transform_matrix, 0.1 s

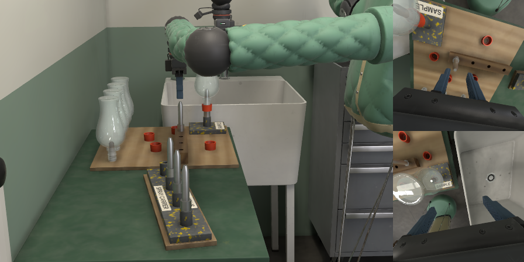R 525 -439 281, 0 0 -100, 0 -100 0, 110. L 683 -221 176, -1 1 -100, 1 100 1, 38. Base. Camera 707 1568 553, -4 -96 -27, -100 5 -1
right matrix: 1.000 0.001 -0.003 0.525 0.001 -1.000 0.003 -0.439 -0.003 -0.003 -1.000 0.281; gripper: 0.110
left matrix: -1.000 0.008 -0.007 0.683 0.008 1.000 0.009 -0.221 0.007 0.009 -1.000 0.176; gripper: 0.038
base: 0.000 0.000 0.000

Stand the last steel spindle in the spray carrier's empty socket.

right matrix: 1.000 0.002 -0.002 0.525 0.002 -1.000 0.004 -0.439 -0.002 -0.004 -1.000 0.281
left matrix: -1.000 0.007 -0.004 0.683 0.007 1.000 0.005 -0.229 0.004 0.005 -1.000 0.169
